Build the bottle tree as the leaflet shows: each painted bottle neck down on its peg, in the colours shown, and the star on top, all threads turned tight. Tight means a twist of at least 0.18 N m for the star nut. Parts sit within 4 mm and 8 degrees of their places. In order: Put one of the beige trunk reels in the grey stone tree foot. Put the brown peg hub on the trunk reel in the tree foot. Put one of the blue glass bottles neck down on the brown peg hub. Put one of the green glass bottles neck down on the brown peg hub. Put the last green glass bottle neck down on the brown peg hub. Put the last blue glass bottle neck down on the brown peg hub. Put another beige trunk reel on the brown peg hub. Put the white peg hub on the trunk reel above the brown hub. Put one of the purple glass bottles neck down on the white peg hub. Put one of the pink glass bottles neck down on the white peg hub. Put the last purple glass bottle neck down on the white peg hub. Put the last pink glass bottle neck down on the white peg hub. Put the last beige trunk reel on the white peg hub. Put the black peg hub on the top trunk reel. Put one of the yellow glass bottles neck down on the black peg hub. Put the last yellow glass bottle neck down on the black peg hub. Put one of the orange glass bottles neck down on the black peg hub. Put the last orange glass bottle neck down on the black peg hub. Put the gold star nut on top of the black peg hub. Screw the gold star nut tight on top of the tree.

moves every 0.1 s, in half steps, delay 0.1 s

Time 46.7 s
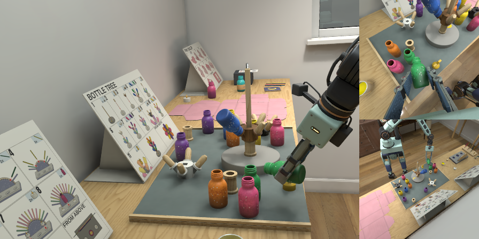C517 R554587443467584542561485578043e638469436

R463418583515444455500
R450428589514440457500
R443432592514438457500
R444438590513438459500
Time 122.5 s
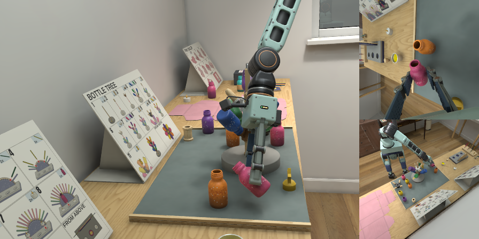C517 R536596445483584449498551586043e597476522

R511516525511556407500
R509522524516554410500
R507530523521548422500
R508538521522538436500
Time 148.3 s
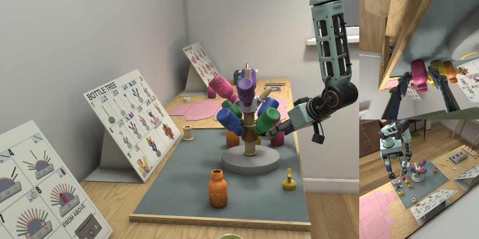C517 R574603536463557573411502454057e595475493

R500500500
R500500500
hold
hold
R501486498
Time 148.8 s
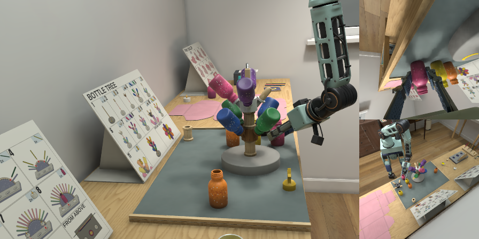C517 R574603537463557573411502454043e595476493

R501470491496500500500
R503454467485502503500
R504450438471504502500
R506458411461508500500
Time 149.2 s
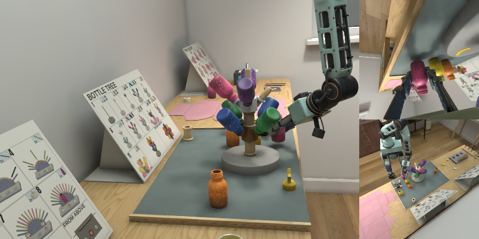C517 R575597533463561570411498455043e600468494

R506472392453510500500
R505478382447512499500
R502482383445512498500
R497484382445514498500
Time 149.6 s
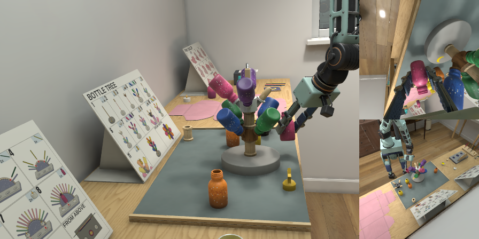C517 R576590512467581549408485464043e616450498

R495486383446514496500
R487486381445516495500
R479490383443516494500
R468496386444518493500
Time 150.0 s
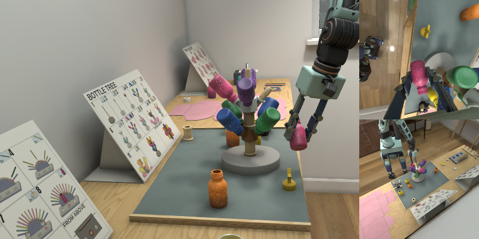C517 R575587487473595517404476483043e624443503

R458502389444520493500
R446512394445520491500
R436524400448520490500
R429538407447522487500
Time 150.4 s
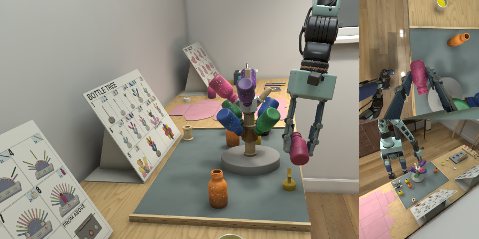C517 R567588463479596483402479506043e617450514

R430550417449522488500
R439560434457518491500
R453564449467514492500
R473554470480510495500
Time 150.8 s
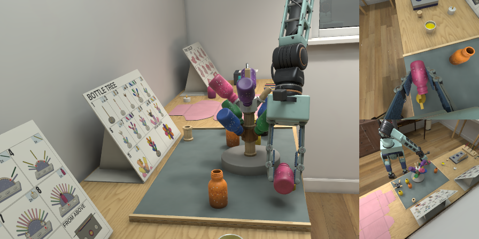C517 R552598445483587453403494525043e600475529

R488538488490506497500
R497520498
hold
hold
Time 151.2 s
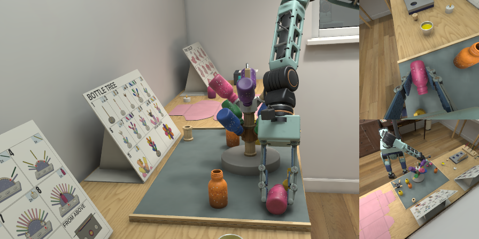C517 R548606441483582446405500530043e595488532

hold
hold
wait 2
R500500500500500500511
R501498498
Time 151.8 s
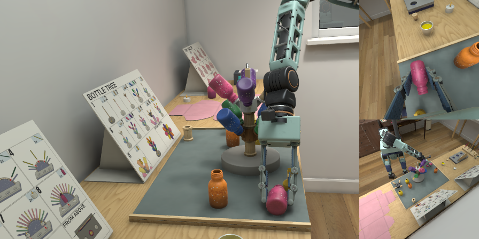C517 R549606441483582446405500530043e594488531

R501498498506500497500
R500498500517500494500e496476460
R498500499532500489500
R498500496546500485500
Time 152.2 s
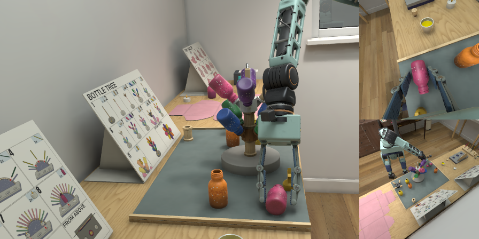C517 R549606441485587454405500530054e594485527

R497498494557500482500
R498496492562500481500
R497496494562500481500
R497500494562500481500
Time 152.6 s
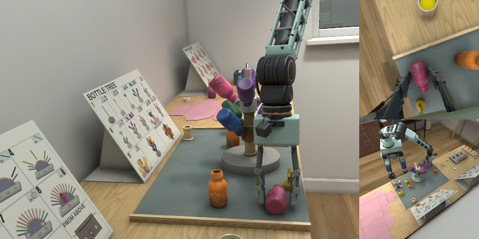C517 R548606440498600493405501530054e592480502

R497500494560500482500
R500502493556500484500
R502502497541500489500
R504502498525500494479
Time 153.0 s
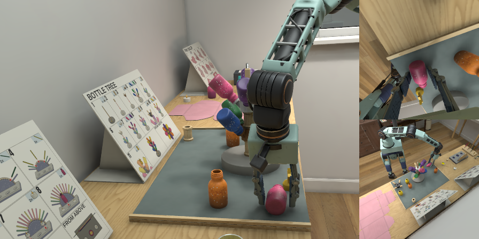C517 R547606439511593534405501531054e591496473

hold
R500504500504500500500
hold
R499502502
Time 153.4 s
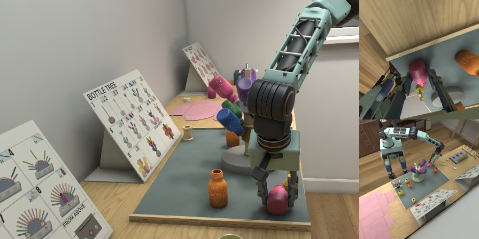C517 R547606438513590541405500531043e593503466

R499490502
R500472504498498499500
R506444513490494497500
R515422525480488495500
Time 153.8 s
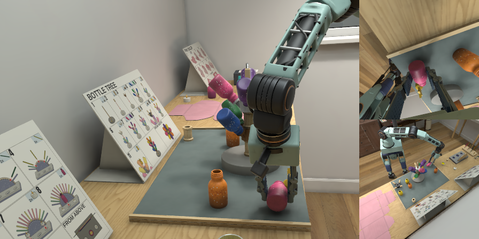C517 R547602439513591540404500530043e593500467

R523414539469480493500e507386611
R530412552461472491500
R533414559459468490500
R536418561458468492500
